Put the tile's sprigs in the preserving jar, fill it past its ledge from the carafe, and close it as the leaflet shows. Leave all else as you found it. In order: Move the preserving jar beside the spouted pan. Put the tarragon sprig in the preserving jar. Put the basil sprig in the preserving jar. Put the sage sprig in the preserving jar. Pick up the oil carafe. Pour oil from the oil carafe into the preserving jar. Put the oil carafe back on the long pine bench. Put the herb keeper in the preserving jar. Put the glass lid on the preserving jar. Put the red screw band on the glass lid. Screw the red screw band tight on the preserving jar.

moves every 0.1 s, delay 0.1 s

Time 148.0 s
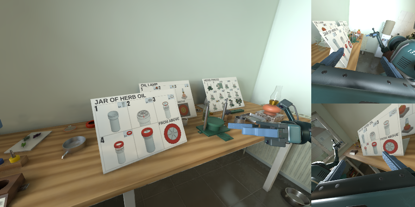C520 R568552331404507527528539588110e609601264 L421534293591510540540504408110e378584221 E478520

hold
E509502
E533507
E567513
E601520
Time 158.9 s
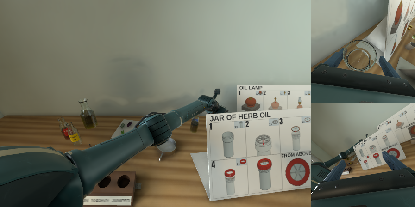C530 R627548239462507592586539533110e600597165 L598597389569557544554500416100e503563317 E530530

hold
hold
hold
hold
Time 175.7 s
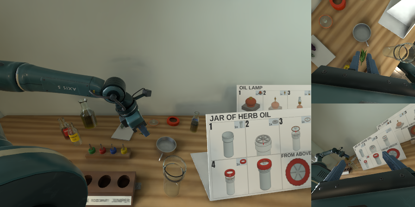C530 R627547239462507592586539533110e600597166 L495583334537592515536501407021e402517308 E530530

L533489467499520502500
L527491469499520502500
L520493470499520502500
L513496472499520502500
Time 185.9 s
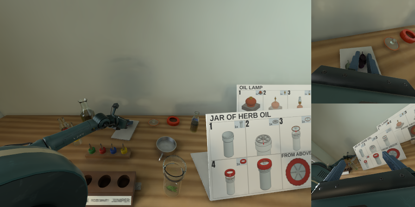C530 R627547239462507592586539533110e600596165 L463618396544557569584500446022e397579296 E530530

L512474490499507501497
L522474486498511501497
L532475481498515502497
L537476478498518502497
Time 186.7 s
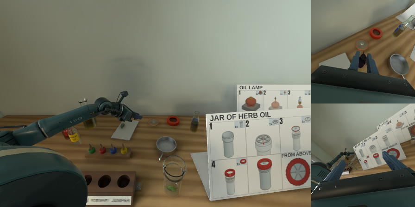C530 R627547239462507592586539533110e600597165 L483596381561563548561501421021e395566302 E530530

L524476460497519504497
L524475458498519504497
L523477459498518504497
L522480458498519504497
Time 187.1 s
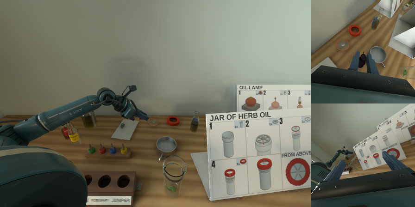C530 R627547239462507592586539533110e600596166 L492587367567568530540501408021e397564306 E530530

L520485458498519504497
L517491458499519503497
L515495457500519503497
L514497456500520502497
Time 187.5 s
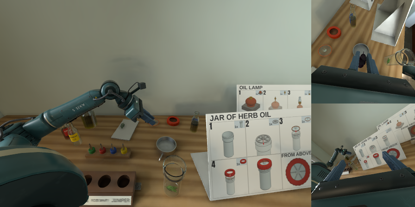C530 R627547239462507592586539533110e600596165 L501580347568573508511501401021e402566310 E530530

L514498457500519502497
L514498458500519503497
L513498457500519503497
L513498458500519503497
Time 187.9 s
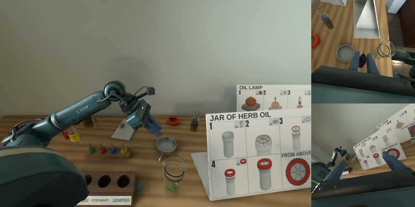C530 R627547239462507592586539533110e600596166 L507579328565576490483501402021e407570314 E530530

L512498459500519502497
L511498462500518502497
L508499471500513502497
L506499481500509501497
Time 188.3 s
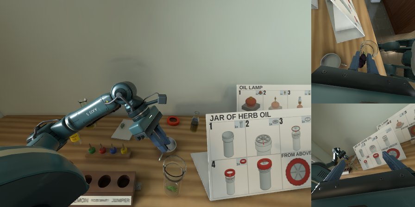C530 R627547239462507592586539533110e600596166 L512578311557578474457501410021e417574319 E530530

L503499491500504501497
L501499497500501500497
L500500500500500500497
L500501500499500500497
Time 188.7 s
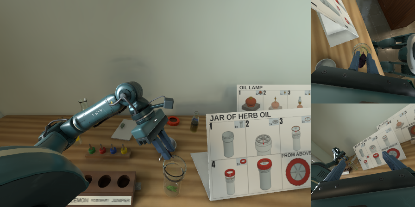C530 R627547239462507592586539533110e600596165 L514578306553579469450500413021e421575321 E530530

L501501500499500500497
L504502498500500500497
L508505496500500500497
L513510493500500500497
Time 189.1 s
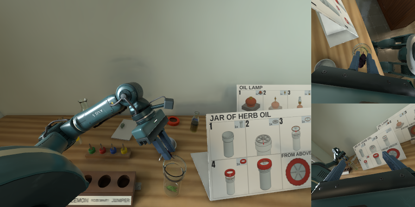C530 R627547239462507592586539533110e600596166 L514578305553579469450500414021e422575321 E530530

L515514492500500500497
L512518494500500500497
L506521497500500500497
L502517499500500500497
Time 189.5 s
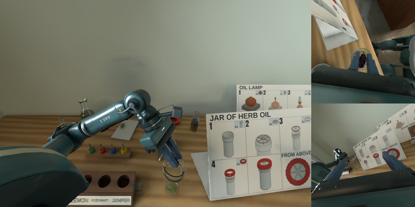C530 R627547239462507592586539533110e600596166 L520584303553579469450499414021e426579321 E530530

L500512499500500500514
hold
hold
hold
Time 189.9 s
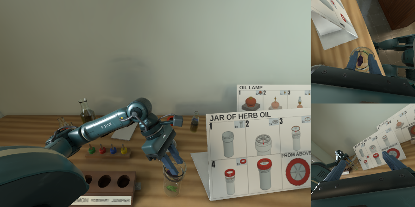C530 R627547239462507592586539533110e600596166 L520589302553579469450499414035e424581319 E530530

hold
hold
hold
L497493502
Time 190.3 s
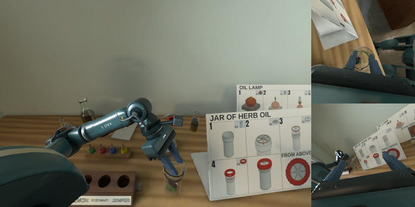C530 R627547239462507592586539533110e600596165 L520589302553579469450499414035e425581319 E530530

L493485505
L488476511500498499500
L487472517500496499507
L491479527500492499500
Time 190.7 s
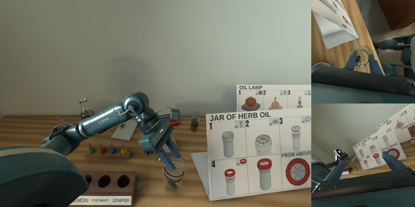C530 R627547239462507592586539533110e600596166 L517584305554579469450500413035e423578320 E530530

L498491536500488498500
L504501542499484497500
L507505544499481497500
L508507546499480497500
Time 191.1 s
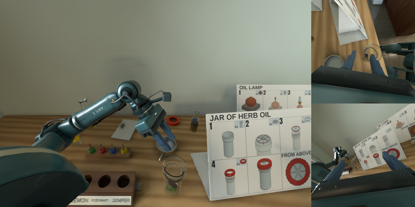C530 R627547239462507592586539533110e600597166 L515578316559577476462501407042e419574320 E530530

L507508546500481497500
L506508546500481497500
L504509545500481497500
L497514544500480496500
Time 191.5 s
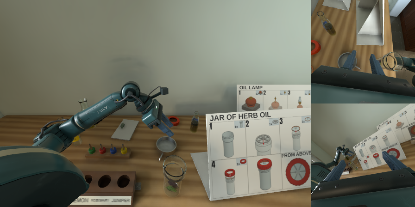C530 R627547239462507592586539533110e600597165 L519581338567574495492500400042e419575319 E530530

L489519541501480496500
L480523539502481496500
L476527537502481495500
L473529537502481495500
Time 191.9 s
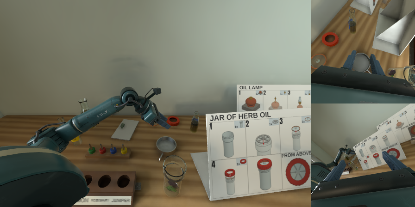C530 R627547239462507592586539533110e600596166 L515588355570570515520500402042e414577315 E530530

L472528535502481495500e483504482
L470524532502482496500
L465522528502483496500
L457515521502484497500
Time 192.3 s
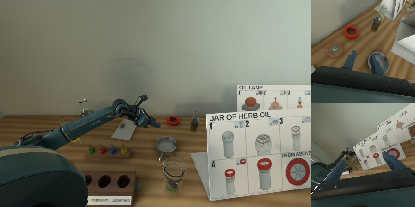C530 R627547239462507592586539533110e600596165 L503600370568564535546500411042e406578308 E530530

L451510513501486498500
L458503507501490499500
L467502504501493500500e480463491
L472502503501494500500e485451498
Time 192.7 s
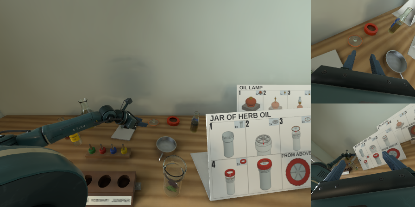C530 R627547239462507592586539533110e600597166 L487604377563561549561500421042e395568300 E530530

L474501504501494500500e493429506
L471501504501494499500e502421510
L464500504501493499500
L461503502500493499500
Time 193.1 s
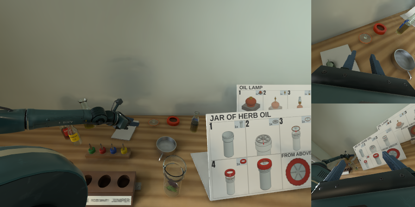C530 R627547239462507592586539533110e600596165 L474604379558559556569501428042e391541302 E530530

L459501504501491499500
L458503504501491499500
L462503504500492499500
L470503503500494500500
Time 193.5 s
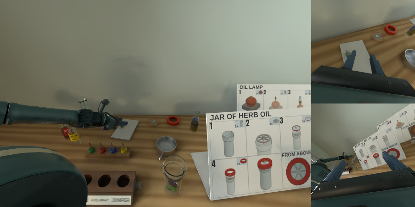C530 R627547239462507592586539533110e600596166 L457605380552558563577500436042e388533296 E530530

L482502501500496500500
L493501501
hold
L500501500
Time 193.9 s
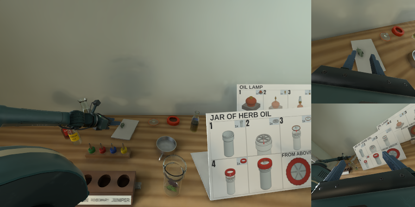C530 R627547239462507592586539533110e600596166 L448605381549557566581500441042e387533293 E530530

hold
hold
L502499501500497501497
L503498502499494501497
